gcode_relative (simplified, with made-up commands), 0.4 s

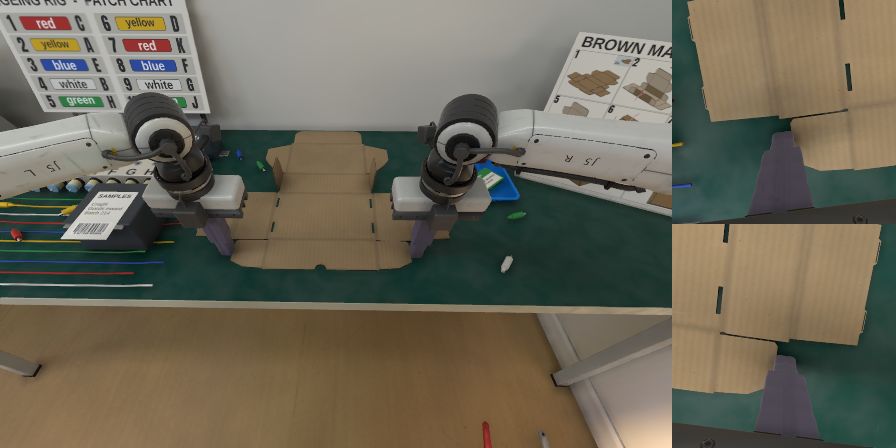R 458 -170 813, 9 -1 -100, -6 -100 1, 0. L 482 184 813, 9 0 -100, -6 -100 -1, 0. Base. Head -3 49. Camera 148 -4 1245, 66 -3 -75, -5 -100 0

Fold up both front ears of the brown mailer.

T1 G91 G1 X0.4 Y3.4 Z20.9 A3.5 B0.0 C-0.2 S0.0
T2 G91 G1 X0.0 Y-2.9 Z21.1 A-3.5 B0.4 C0.0 S0.4
